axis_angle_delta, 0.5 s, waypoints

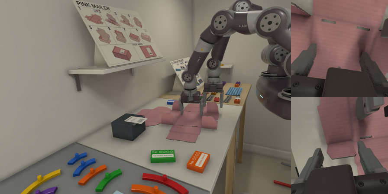R 345 -113 849, 0 10 -99, 100 -1 0, 75. L 450 -47 821, 0 -22 -98, -100 1 0, 94. Base. Camera 300 878 1181, 40 -88 -27, -92 -39 -8

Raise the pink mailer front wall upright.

right position: 1.9 -0.1 -0.2; rotation: 0.16 -0.95 -0.28 0.3
left position: -0.2 0.0 -1.5; rotation: -0.11 -0.98 0.15 0.1
base: 0.0 0.0 0.0
